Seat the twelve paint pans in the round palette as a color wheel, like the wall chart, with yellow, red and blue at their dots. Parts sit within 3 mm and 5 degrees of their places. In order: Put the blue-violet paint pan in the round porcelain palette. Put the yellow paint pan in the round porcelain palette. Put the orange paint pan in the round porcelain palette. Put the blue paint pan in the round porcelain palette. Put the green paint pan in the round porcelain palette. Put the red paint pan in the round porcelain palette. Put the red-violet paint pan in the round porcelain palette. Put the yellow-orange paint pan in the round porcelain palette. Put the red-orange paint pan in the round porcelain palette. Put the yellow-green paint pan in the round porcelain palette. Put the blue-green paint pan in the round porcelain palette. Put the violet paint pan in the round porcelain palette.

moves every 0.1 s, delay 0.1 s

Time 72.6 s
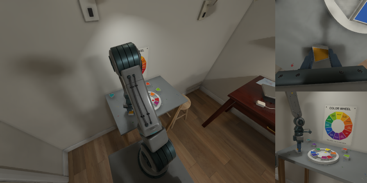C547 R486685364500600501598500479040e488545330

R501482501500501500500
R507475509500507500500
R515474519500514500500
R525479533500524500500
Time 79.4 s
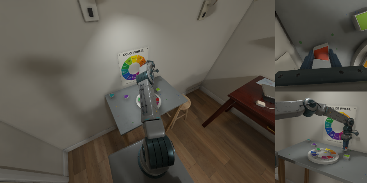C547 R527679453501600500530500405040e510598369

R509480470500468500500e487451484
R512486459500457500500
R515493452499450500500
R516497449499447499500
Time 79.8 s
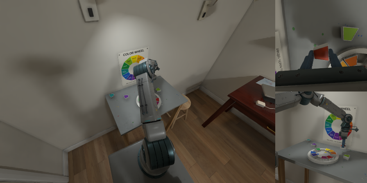C547 R532673438500600501576501435040e507577362

R516500448500446499500
R515500449500445500500
R516501451499447500500
R515503455499451500500
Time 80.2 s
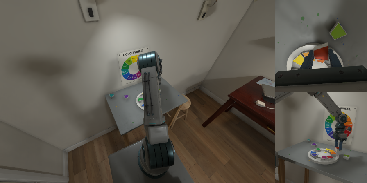C547 R539673417500600501600500507040e515559352

R511506464500461500500
R507507475500473500500
R504505487499486500500
R501502496
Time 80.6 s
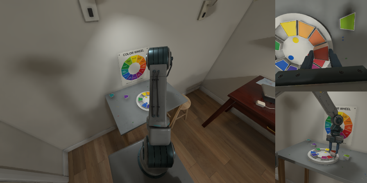C547 R542676406500600501588500547040e522554348

hold
R500500500
hold
R500502500
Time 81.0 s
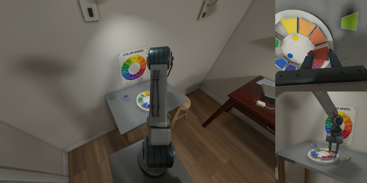C547 R542676406500600500588500547040e522554348

R500505500
R500506500501500500500
R500506500
R500506500
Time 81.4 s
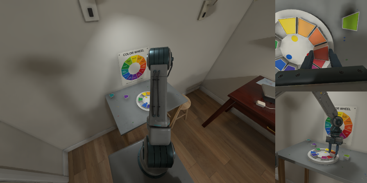C547 R542678406500600501588500547040e522555349

R500506500
R500506500
R500505500
R500505500
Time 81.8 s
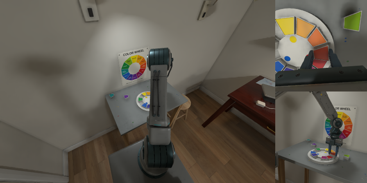C547 R542680406500600501588500547040e522556350

R500505500
R500506500
R500505500
R500503500500500500520
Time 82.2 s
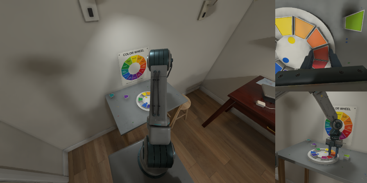C547 R542683406500600501588500547040e523558351

hold
hold
hold
hold
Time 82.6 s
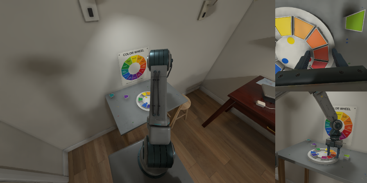C547 R542683406500600501588500547060e523558351

hold
R499492500
R500483501e494492494
R503481507
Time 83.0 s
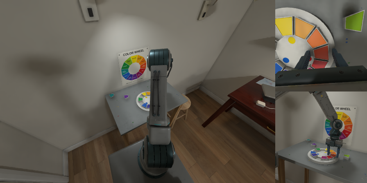C547 R542680406500600501588500547060e522556350

R507484516
R511490529
R515494539
R517500543500499499500
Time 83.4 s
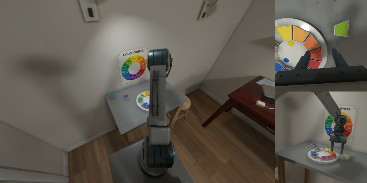C547 R546675416500600501588500547060e523560353

R517504542
R513507533
R509508523500500500500
R505506511
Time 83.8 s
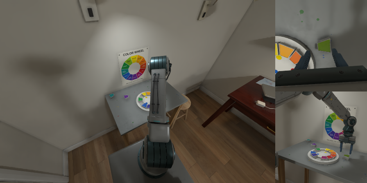C547 R552677430501600500588499548060e527572360

R501502504
hold
hold
R500507501
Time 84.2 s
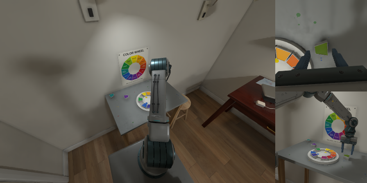C547 R552678431501600500588499548060e527573360

R500513501
R500516500
R500514500
R500510499
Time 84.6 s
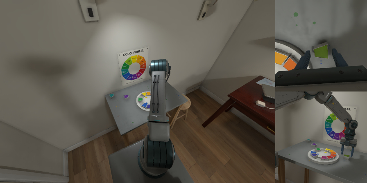C547 R552682431501600500588499548060e527575362

R500505500
hold
hold
R500500500500500500473
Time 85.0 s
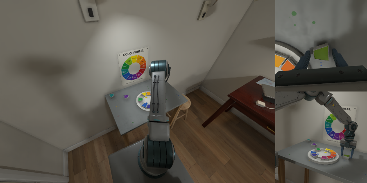C547 R552685431501600500588499548060e527577362

hold
hold
hold
hold
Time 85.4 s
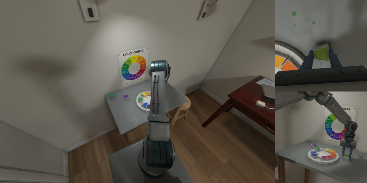C547 R552685431501600500588499548040e527577362

hold
R500491500500500500504
R499482499500499500500
R494475497500492500500
